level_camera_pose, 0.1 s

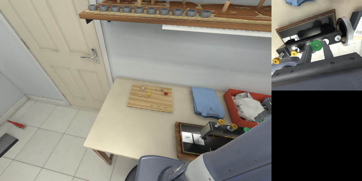R 556 451 234, 0 100 0, 99 0 -16, 33. Base. Camera 766, 0 74 67, 100 0 0
R639613308500600500599500484033 B500500500

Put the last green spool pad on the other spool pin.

R644611302500600499599500484027
